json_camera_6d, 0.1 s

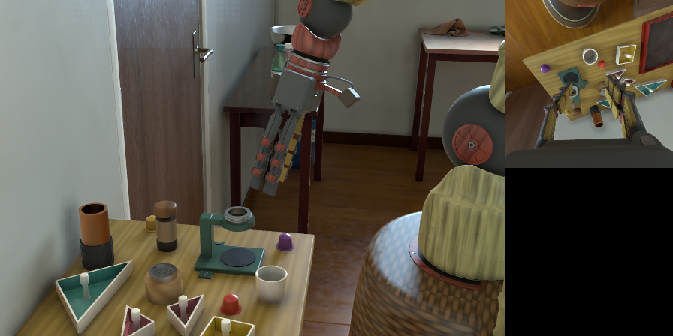R 36 12 1092, -27 91 31, -39 19 -90, 71. Camera 646, 0 -92 -39
{"arm": {"position": [0.036, 0.012, 1.092], "rotation": [0.881, 0.366, -0.300, -0.386, 0.190, -0.903], "gripper": 0.071}}

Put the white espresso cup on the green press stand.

{"arm": {"position": [0.042, 0.029, 1.099], "rotation": [0.693, 0.380, -0.613, -0.656, -0.020, -0.755], "gripper": 0.071}}
